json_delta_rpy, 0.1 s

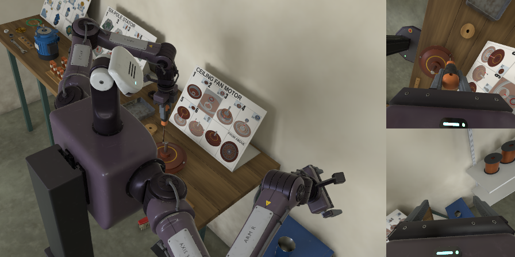R 464 -461 426, 81 -9 -57, -34 -88 -33, 110. L 468 260 210, 1 -3 -100, 94 34 0, 31. Base. Camera -334 -700 1266, 53 52 -67, 75 -65 9

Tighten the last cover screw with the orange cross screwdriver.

{"left": {"position": {"x": 0.0, "y": 0.7, "z": 0.1}, "rotation": {"roll": 0.0, "pitch": 0.0, "yaw": 11.6}, "grip": 0.20}}
